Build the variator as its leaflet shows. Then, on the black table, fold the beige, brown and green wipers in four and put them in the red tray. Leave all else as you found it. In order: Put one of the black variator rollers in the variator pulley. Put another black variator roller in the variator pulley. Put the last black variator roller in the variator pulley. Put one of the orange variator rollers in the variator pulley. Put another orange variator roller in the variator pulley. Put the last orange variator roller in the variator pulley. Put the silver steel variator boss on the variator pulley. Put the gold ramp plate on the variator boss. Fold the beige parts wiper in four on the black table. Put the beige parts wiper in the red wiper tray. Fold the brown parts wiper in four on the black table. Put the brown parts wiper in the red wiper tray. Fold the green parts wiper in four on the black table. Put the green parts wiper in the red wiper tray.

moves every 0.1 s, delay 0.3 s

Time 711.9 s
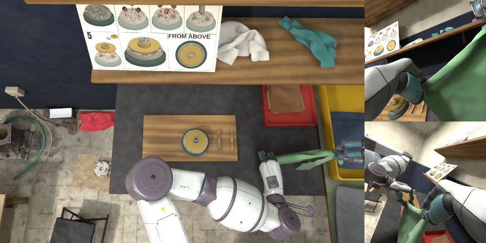C575 R637712278456590502419459541000t521550652i530568654m506567653e738655174 L587748278513588546530541414000t523448650i530430653m506433652e481682259

R508509485496502499500e507510487 L497493487484505496500
R506508486496502498500e506508488 L496492488485506493500
R505507486496502498500e505502487 L496493489485506492500
R505508486496502498500e505505488 L497494488485506492500
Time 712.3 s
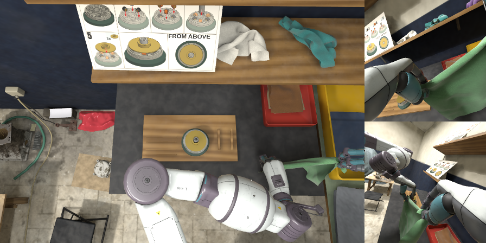C575 R641715272457590500420462545000t521550652i530568654m506567653e742659167 L586745272507597525525522406000t523448650i530430653m506433652e479677257

R506507486496502499500e505509489 L497494489484506491500
R506508486496502499500e505507488 L498494490484506491500
R506507487496502498500e504502488 L498495490485506491500
R503506487496502498500e503501490 L498495490485506492500
